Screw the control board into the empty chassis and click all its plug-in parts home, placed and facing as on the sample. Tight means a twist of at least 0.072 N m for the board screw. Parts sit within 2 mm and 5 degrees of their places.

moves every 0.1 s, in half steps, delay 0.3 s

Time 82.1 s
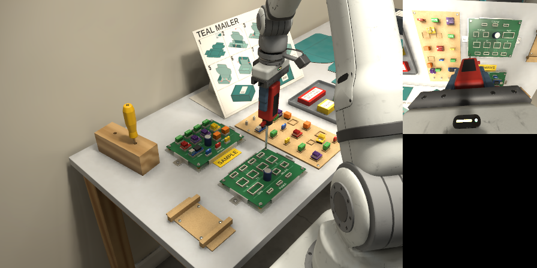C535 R534637471500600499438499422042e543515405

hold
hold
hold
hold
hold
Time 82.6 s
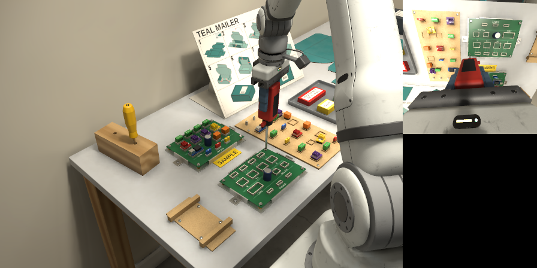C535 R534637471500600499438499421042e543515405

hold
hold
hold
hold
hold
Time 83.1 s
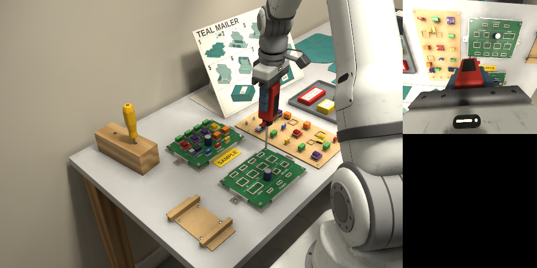C535 R535637471500600498439499421042e543516406

hold
hold
R500504500501498499500
R499492499
R491468503501496501500
R479442506501498501500
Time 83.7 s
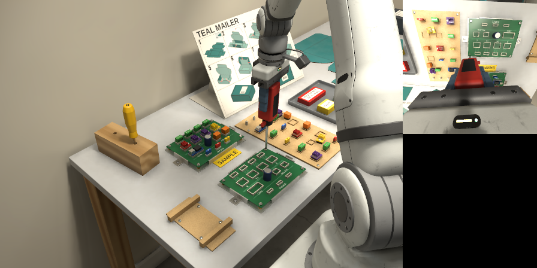C535 R534637471500600499439499421042e543515405

R456430511500502500500
R431436517500506500500
R408452525
R394468524
R386486524500500500500
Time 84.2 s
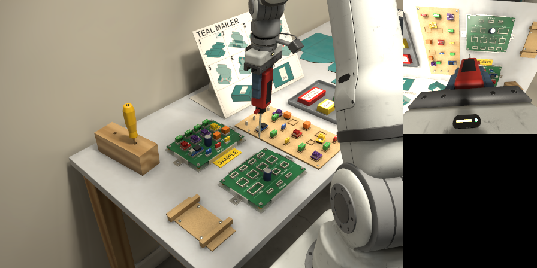C535 R525624474500600499438499421042e540512400

R383496524
R382500522
R383500521
R382500520
R383498518
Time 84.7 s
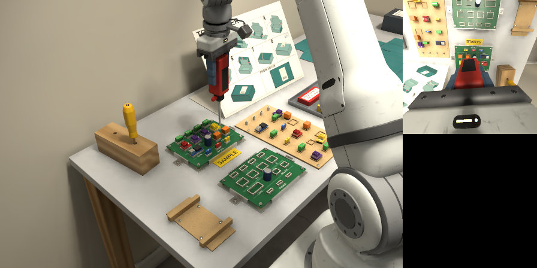C535 R495620480500600499438499422042e526519405

R383498515
R382500514
R382500511
R382500508
R384498498
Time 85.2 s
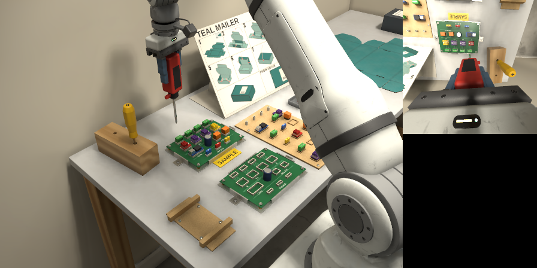C535 R464621485500600499438499422042e509533411

R387498487
R402496476
R420498470
R444498472
R467498479
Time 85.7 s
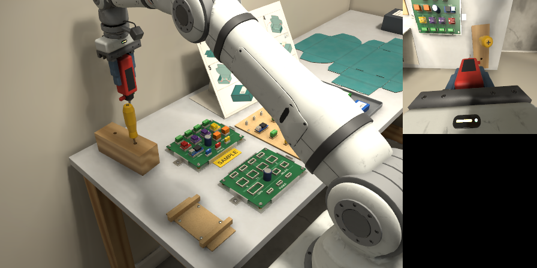C535 R433621484501600499438500422042e492554413

R486498491
hold
hold
R501496499
hold
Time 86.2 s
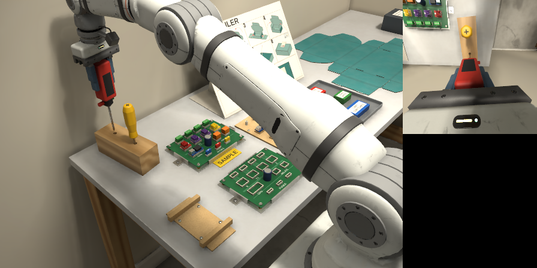C535 R425621479500600499438499422042e488559412

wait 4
R501496499
hold
hold
R500498500
R500502500
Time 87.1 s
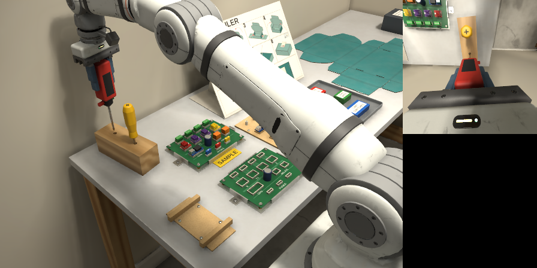C535 R425621479500600499438499422042e488559411

R500510500
R500516500
R501526499
R501534499
R501542499
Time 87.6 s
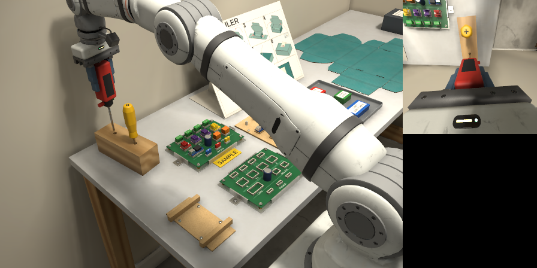C535 R425623479500600499438499422042e487560412

R500544500
R500544500
R500538500
R500526500
R500516500
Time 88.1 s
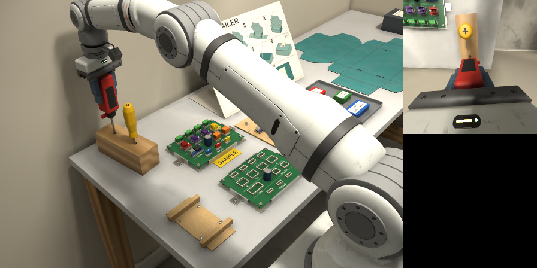C535 R425635479501600499438499422042e487562412

hold
hold
hold
R500498500501500501524
hold
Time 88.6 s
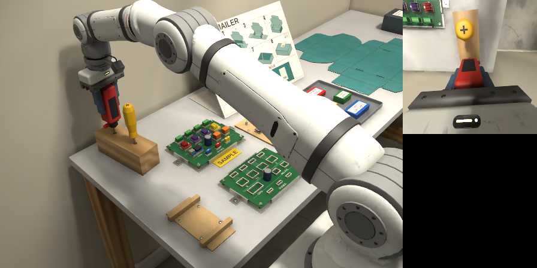C535 R425639479501600499438499422042e487564413

hold
hold
hold
hold
hold
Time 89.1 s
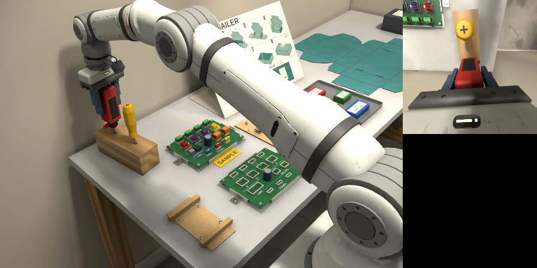C535 R425639479500600499438499422062e487563413

hold
R512500492
R525500480
R542496466
R554494458
R545480463
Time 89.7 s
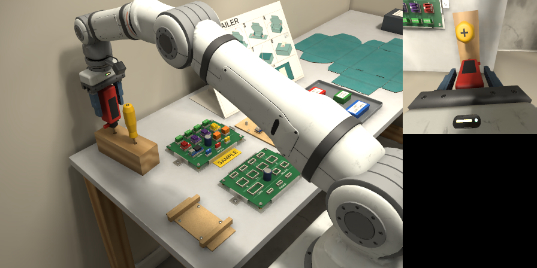C535 R428639477500600499438500422066e488558411

R528462477
R515444489
R511432498
R528440501
R548458502
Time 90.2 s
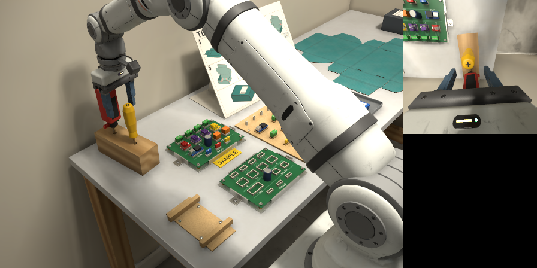C535 R437632470500600500438500422066e495540406

R571476505
R584486512499498499500
R597498525
R606508538
R613512545
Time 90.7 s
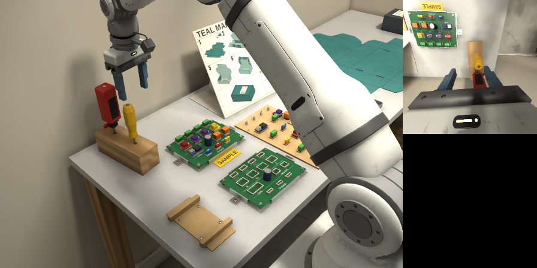C535 R454622472500600499439499421066e504529403

R617514547
R617512547
R616512545500502500460
R606514541501510499460
R595516535501520499460
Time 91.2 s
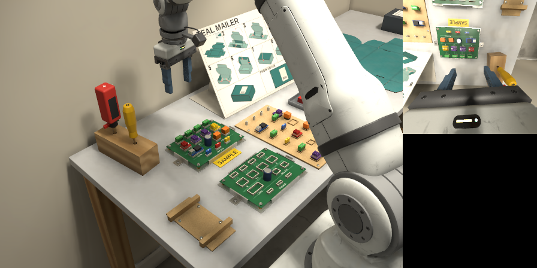C535 R484625484500600499438499421066e518526409

R583526522500540500467
R577540510500560500500
R581554502500578500500
R586560499501588499500
R589562496500592500500
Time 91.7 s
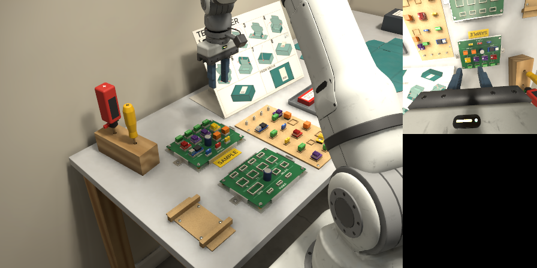C535 R508633490499600499415499448023e530526414

R588562498500592500500
R588564498500592500500
R585562498500590500500
R574556497500578500500
R560552497500564500500
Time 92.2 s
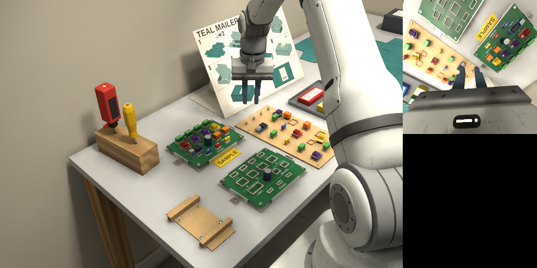C535 R529648490499600499403500522021e540530420

R540556499499548499500
R520560501500532500500
R507552499501516499500
R501534499501506499500
R500514500
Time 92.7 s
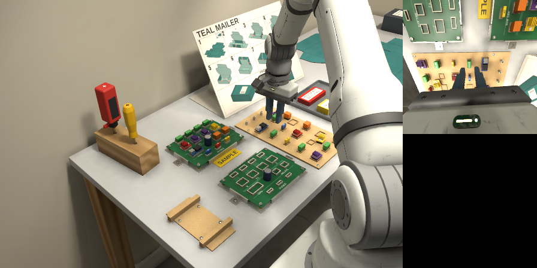C535 R543664489499600499428500570021e547538426

hold
hold
hold
hold
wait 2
R497512500
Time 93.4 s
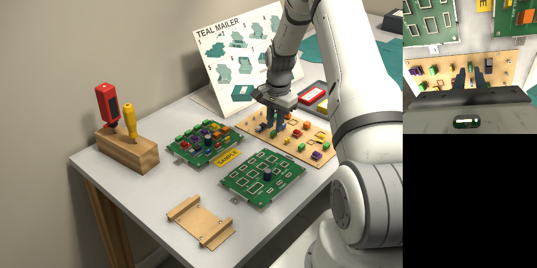C535 R543669489500600500430500571021e547541428

R497524500
R500526500
R500518500
R500510500
hold
hold
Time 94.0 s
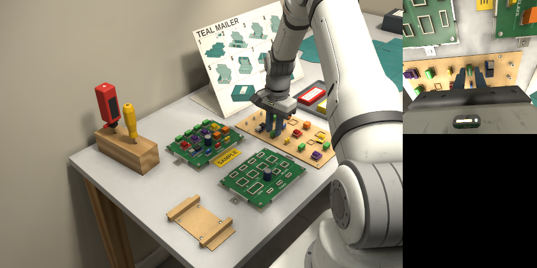C535 R543674489500600500430500571021e547544430

R501498499500500500479
hold
hold
hold
hold
